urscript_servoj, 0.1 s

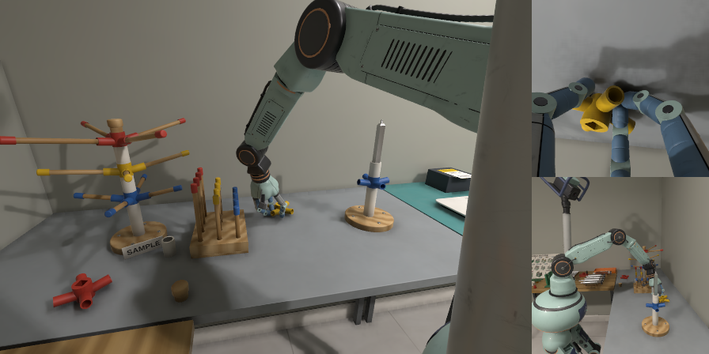R joints -25 56 76 -39 39 10, 594 191 22, 27 -27 -92, 70 71 0, 23, tips 0 -39 150, 8 5 147, -9 5 147. Torso joints 285. Base. Camera -135 335 401, 93 -16 -33, -18 -98 -2
servoj([-0.4337, 0.9774, 1.3328, -0.6888, 0.6882, 0.1687])
rq_move(214)
set_thumb([0.000, -0.039, 0.150])
set_index([0.008, 0.005, 0.147])
set_middle([-0.009, 0.005, 0.147])
set_torso([0.285])
set_base([0.000, 0.000, 0.0000])

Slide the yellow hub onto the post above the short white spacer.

rq_move(227)
set_thumb([0.000, -0.030, 0.150])
set_index([0.007, 0.004, 0.147])
set_middle([-0.007, 0.004, 0.147])
